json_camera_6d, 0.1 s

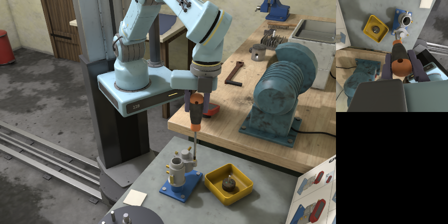R 84 -11 724, 0 87 50, -99 -6 9, 31. Base. Camera 652, -2 -83 -56
{"arm": {"position": [0.084, -0.011, 0.724], "rotation": [-0.111, 0.494, -0.862, -0.994, -0.059, 0.093], "gripper": 0.031}, "base": [0.000, 0.000, 0.000]}

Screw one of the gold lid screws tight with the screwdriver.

{"arm": {"position": [0.082, -0.004, 0.720], "rotation": [-0.549, 0.421, -0.722, -0.835, -0.310, 0.454], "gripper": 0.000}, "base": [0.000, 0.000, 0.000]}
